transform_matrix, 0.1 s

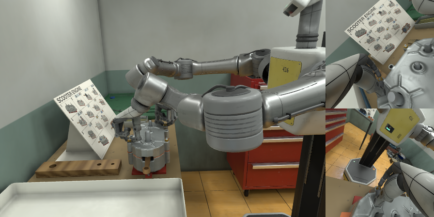R 555 -70 893, 0 0 -100, -94 33 0, 3, tips 17 36 122, 19 64 124, 7 47 80, -11 43 71. L 684 76 893, -1 0 -100, -93 38 1, 3, tips 17 -37 123, 19 -66 124, 7 -47 80, -10 -44 71. Base. Camera 546 822 1243, 2 -96 -30, -100 -1 -4
right matrix: -0.334 -0.942 0.000 0.555 -0.942 0.334 0.005 -0.070 -0.004 0.002 -1.000 0.893; gripper: 0.003; thumb: 0.017 0.036 0.122; index: 0.019 0.064 0.124; middle: 0.007 0.047 0.080; ring: -0.011 0.043 0.071
left matrix: -0.379 -0.925 -0.011 0.684 -0.925 0.379 0.004 0.076 0.000 0.011 -1.000 0.893; gripper: 0.003; thumb: 0.017 -0.037 0.123; index: 0.019 -0.066 0.124; middle: 0.007 -0.047 0.080; ring: -0.010 -0.044 0.071
base: 0.000 0.000 0.000

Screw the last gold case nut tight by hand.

right matrix: -0.478 -0.879 -0.002 0.555 -0.879 0.478 -0.008 -0.071 0.008 -0.002 -1.000 0.894; gripper: 0.000; thumb: 0.018 0.046 0.119; index: 0.021 0.056 0.120; middle: 0.007 0.047 0.076; ring: -0.011 0.043 0.068
left matrix: -0.109 -0.994 0.000 0.684 -0.994 0.109 0.001 0.075 -0.001 0.000 -1.000 0.893; gripper: 0.000; thumb: 0.018 -0.043 0.123; index: 0.019 -0.066 0.123
